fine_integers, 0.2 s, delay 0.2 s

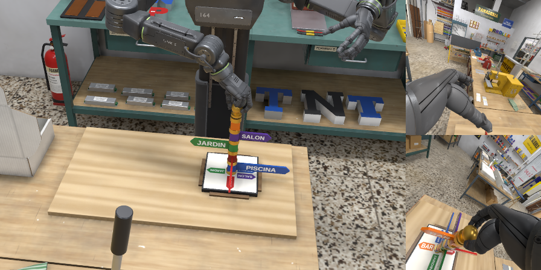R 490 78 304, -5 -1 -100, 30 95 -3, 26, tips 10 18 104, 19 57 105, 5 56 105, -8 36 47, -18 35 43. L 544 302 571, 23 -80 -55, -96 -28 0, 81, tips 13 10 103, 18 -89 104, 3 -89 105, -11 -90 102, -24 -88 86. Base. Camera 1658 73 1154, -77 -6 -64, -11 99 3
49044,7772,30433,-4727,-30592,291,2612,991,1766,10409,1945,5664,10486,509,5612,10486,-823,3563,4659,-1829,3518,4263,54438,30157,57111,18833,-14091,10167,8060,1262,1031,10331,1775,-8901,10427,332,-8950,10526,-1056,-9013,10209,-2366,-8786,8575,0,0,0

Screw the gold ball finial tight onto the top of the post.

48948,7867,30431,-17269,-25779,370,1138,1539,4033,9753,1854,4692,10245,483,4516,10089,-833,3509,4715,-1786,3493,4283,54511,30186,57095,18850,-14104,10168,8060,1261,1028,10332,1776,-8898,10428,333,-8947,10526,-1057,-9014,10208,-2366,-8785,8576,8,2,-1
